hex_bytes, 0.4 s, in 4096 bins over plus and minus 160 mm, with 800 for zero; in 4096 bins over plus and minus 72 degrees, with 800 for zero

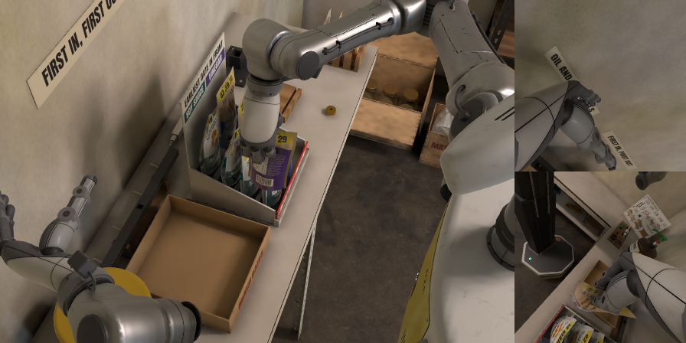R 24 963 792, 7 96 26, -26 27 -93, 1, tips 16 37 135, 26 53 135, 6 56 136, -12 52 132. L -273 655 471, -8 -2 100, 97 -24 8, 104, tips 9 10 133, 25 -112 135, 7 -113 135, -11 -113 131. Base. Camera 1294, 0 79 61, 100 0 0

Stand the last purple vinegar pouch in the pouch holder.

8744908DB7188A9B4FFFF800800800800800800800800800800800800800807809800800800000800800800800800800800800800800800800800800800
